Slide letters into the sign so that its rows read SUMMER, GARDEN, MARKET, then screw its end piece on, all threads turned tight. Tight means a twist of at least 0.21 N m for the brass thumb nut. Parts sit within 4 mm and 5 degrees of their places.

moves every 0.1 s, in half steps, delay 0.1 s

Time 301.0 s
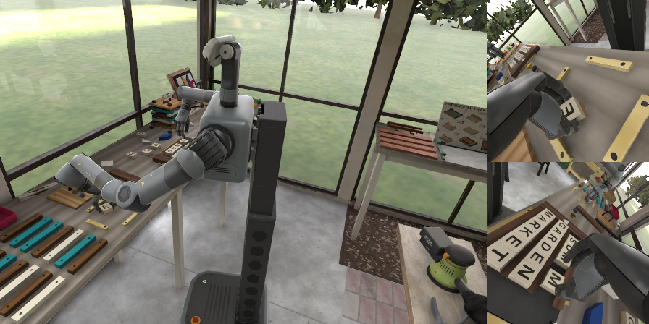C531 R423704667500600500467500406044t517516624i526577625m506577624r487540567e491637634 L368720507500600500429500429034t517479623i526428625m506428625r487460562e423659449

Lr500500497
hold
L500488500r500499498
L500470500
L500446500
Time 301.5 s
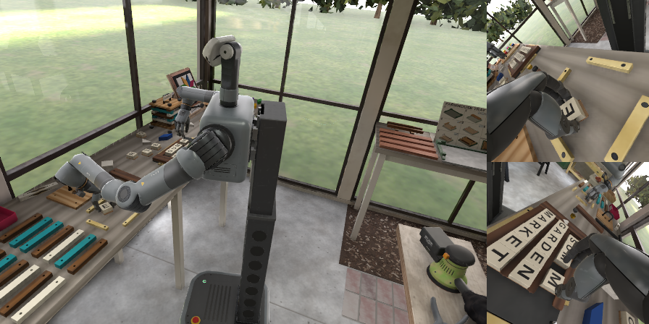C531 R423704667500600500467500406044t517516624i526577625m506577624r487540567e491637634 L368717507500600500429500429034t517479624i526428625m506428625r487459558e423659448

L502428498r500499499
L502434494
L502458490
L502482490
hold
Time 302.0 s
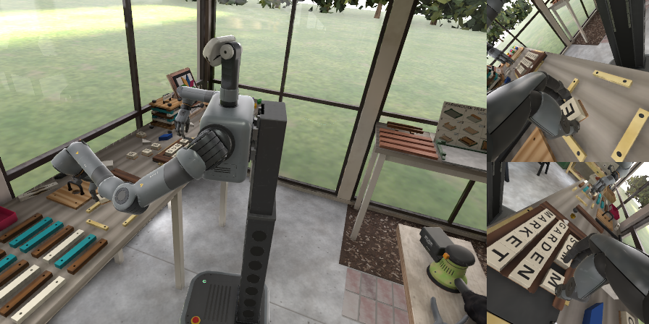C531 R423704667500600500467500406044t517516624i526577625m506577624r487540567e491637634 L368704506500600500429499429034t517479624i526428625m506428625r487458557e422657444

L500500498
hold
hold
B498500497
B493500488
B485500475
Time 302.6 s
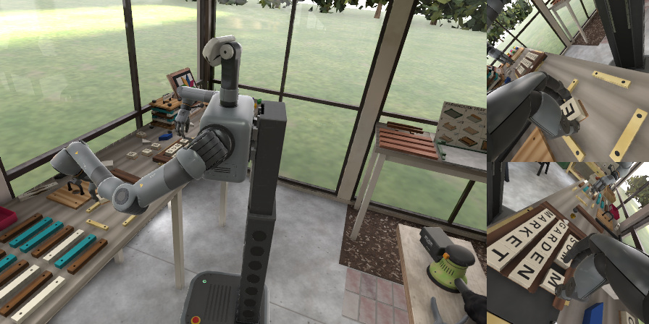C531 R424704667500600500467500406044t517516624i526577625m506577624r487540567e493637634 L368704506500600500429500429034t517479624i526428625m506428625r487458557e423657444

R506498502 L504496502 B477501461
R510498502 L508494504 B470501449
R512500502 B464502440
L504498502 B459503433
R502498498500502500500 B456503427
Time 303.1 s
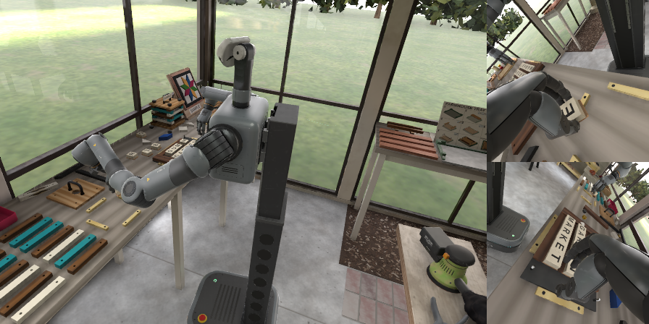C531 R468705677500600500451500413044t517517624i526577625m506577624r487540567e534637631 L385704527500600500418500442034t517479624i526428625m506428625r487458557e428657459

R502496498 B453504424
B452504423
B452504422
L502498498 B454504426
B456503431
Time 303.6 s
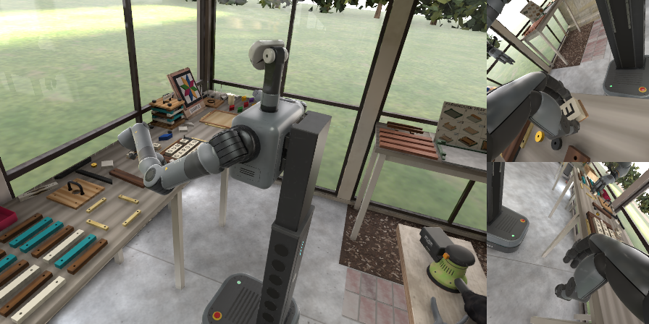C531 R543704675500600500428500431044t517517624i526577625m506577624r487540567e593637613 L421704556500600500405500468034t517479624i526428625m506428625r487458557e442657478

B460503439
L496502496 B466502448
R494500500 B473502457
B479501469
B487501480
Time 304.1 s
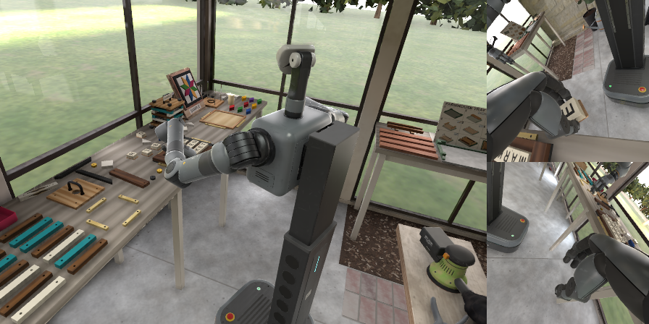C531 R595704660500600500415500447044t517517624i526577625m506577624r487540567e628637591 L451704568499600500401499488034t517479624i526428625m506428625r487458557e455657487

R494500502 L494502500 B495501491
R492500502 B503501492
B510501484
R498500502 B517500470
B523500456
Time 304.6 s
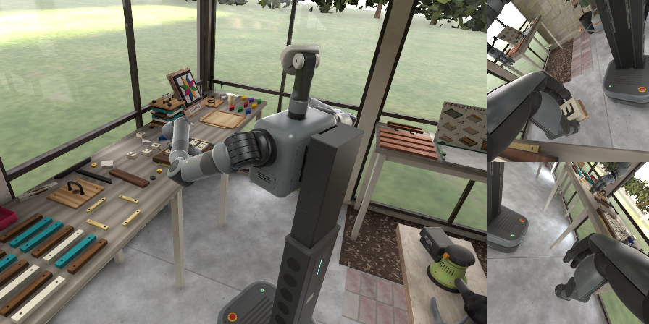C531 R600704659500600500413500450044t517517624i526577625m506577624r487540567e631637590 L453704572500600500400500492034t517479624i526428625m506428625r487458557e453657493

R506502502 L504500504 B529499446
L504500504 B535498438
B539498429
R500502500 B543497424
L500500502 B546496420
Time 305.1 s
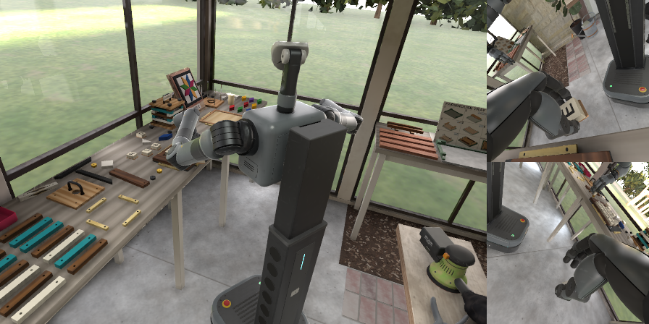C531 R624704661500600500405500469044t517517624i526577625m506577624r487540567e640637586 L462704605500600500401500512034t517479624i526428625m506428625r487458557e446657530

B549496416
L504500502 B550495415
B551495416
B550495418
B548496423
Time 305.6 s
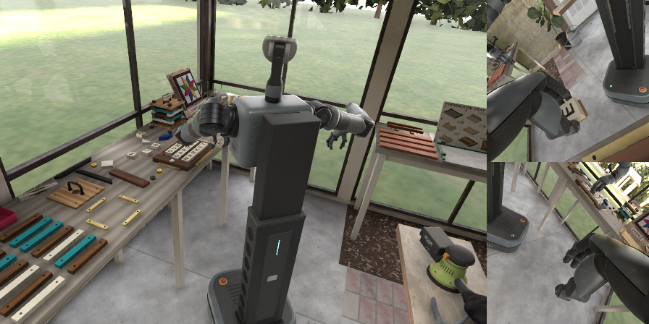C531 R658704654500600500400500499044t517517624i526577625m506577624r487540567e651637578 L487704650500600500409500542034t517479624i526428625m506428625r487458557e449657584

B545496427
B542496433
B537497441
R500498500 L498498498 B532497451
B526498461
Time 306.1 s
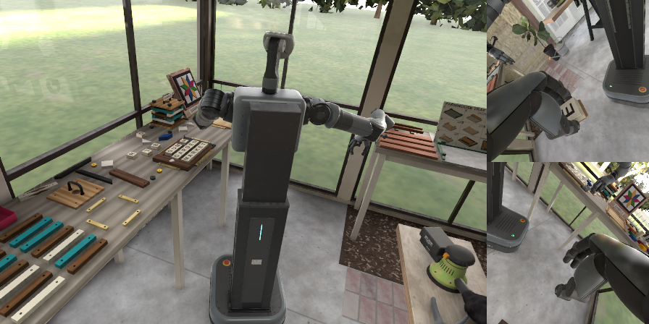C531 R684705641500600500403500524044t517517624i526577625m506577624r487540567e658637570 L518704681500600500423500563034t517479624i526428625m506428625r487458557e463657624

B520498471
R498498498 B513498482
R498498500 L496498496 B507499491
R496498500
hold
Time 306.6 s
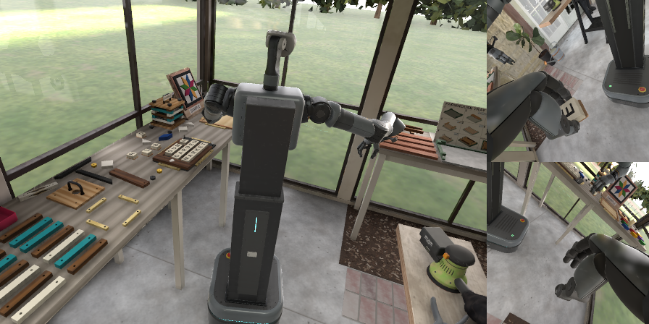C531 R691704637500600500405500532044t517517624i526577625m506577624r487540567e659637569 L529704690500600500428500569034t517479624i526428625m506428625r487458557e467657635

hold
hold
hold
hold
hold
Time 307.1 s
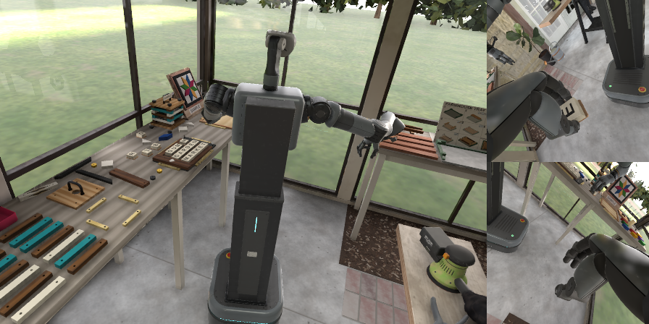C531 R691704637500600500405500532044t517517624i526577625m506577624r487540567e659637569 L528704689500600500428500569034t517479624i526428625m506428625r487458557e468657634

hold
hold
L480500498500490500500 B500500500
L460500495500478500500
L444502495500470500500
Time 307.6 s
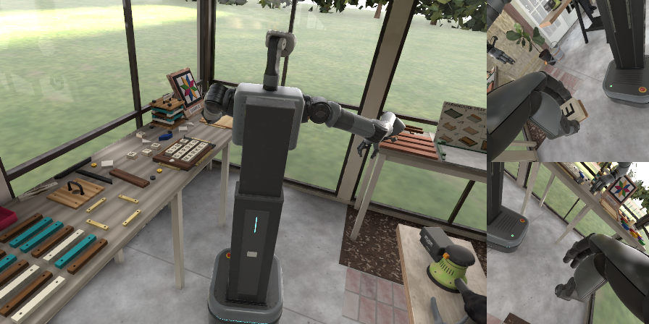C531 R691705637500600500405500532044t517517624i526577625m506577624r487540567e659637568 L526704689500600500425500566034t517479624i526428625m506428625r487458557e463659632

L436502493500464500500
L434502493500462500500
L434500493500464500500
L436500493500464500500
L436502493500464500500
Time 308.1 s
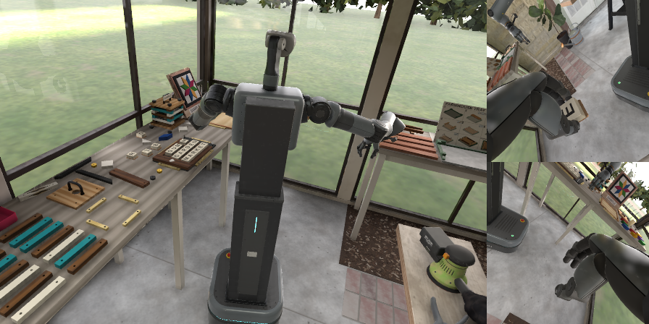C531 R691704637500600500405500532044t517517624i526577625m506577624r487540567e659637568 L509704687500600500407500538034t517479624i526428625m506428625r487458557e448664620

L434502493500462500500
L434500493500462500500
L434500493500464500500
L434502493500464500500
L434502493500464500500
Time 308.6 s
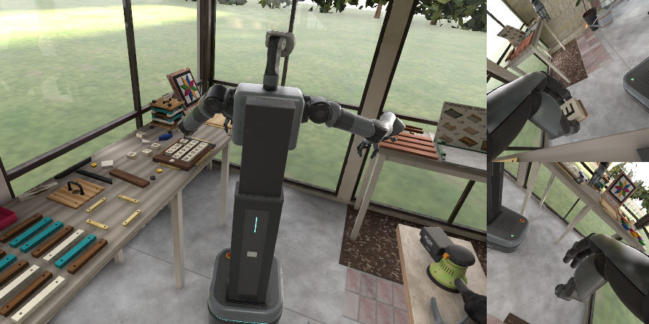C531 R691704637500600500405500532044t517517624i526577625m506577624r487540567e659637568 L492705686500600500400500504034t517479624i526428625m506428625r487458557e437666606

L436500493500464500500
L434500493500464500500
L434500493500462500500
L434502495500462500500
L436502493500464500500
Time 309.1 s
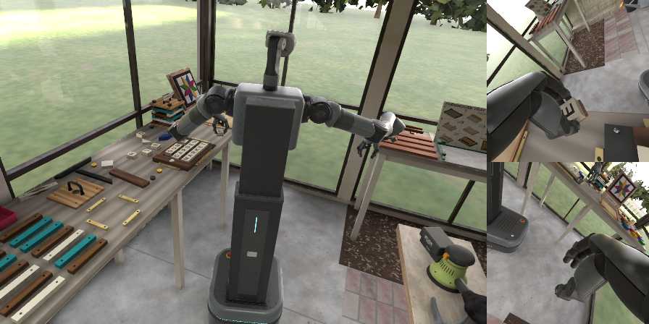C531 R691704637500600500405500532044t517517624i526577625m506577624r487540567e659637568 L474705684500600500405500470034t517479624i526428625m506428625r487458557e430667593

L436502493500464500500
L434504493500464500500
L434504493500464502500
L436504493500464502500e499506460
L436504495500462500500
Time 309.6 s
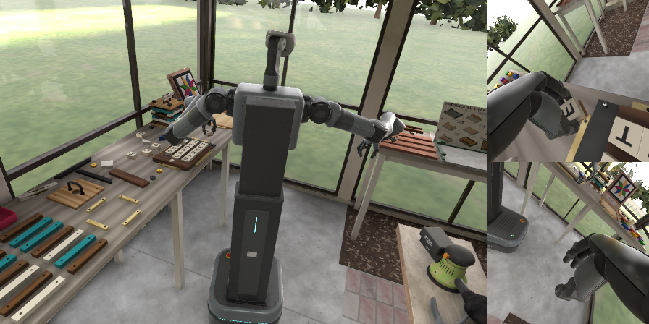C531 R691704637500600500405500532044t517517624i526577625m506577624r487540567e659637568 L456706682500600500420500440034t517479624i526428625m506428625r487458557e428667582

L436506495500462500500
L434506493500464502500
L434506493502464502500
L434506493502464500500
L438506493500464500500
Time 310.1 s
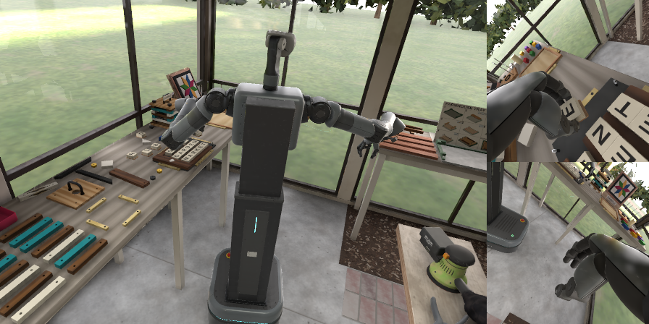C531 R691704637500600500405500532044t517517624i526577625m506577624r487540567e659637568 L439707681500600500446500416034t517479624i526428625m506428625r487458557e428668573

L444504495500468500500
L454504495500474502500
L472502497500484502500
hold
L500500500
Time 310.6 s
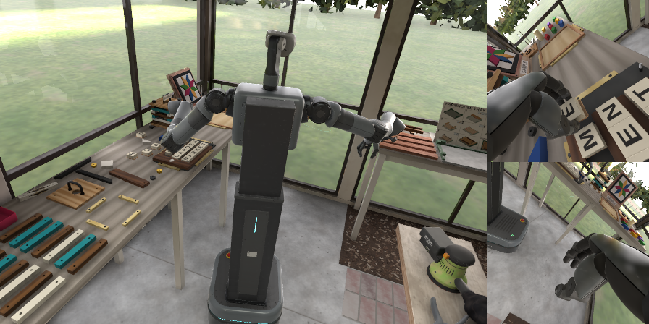C531 R691704637500600500405500532044t517517624i526577625m506577624r487540567e659637568 L427708680500600500466500406034t517479624i526428625m506428625r487458557e429669570

hold
hold
hold
L506510510500502498500
L512522522498504498500
L513532526t501480495m500510497r500499499
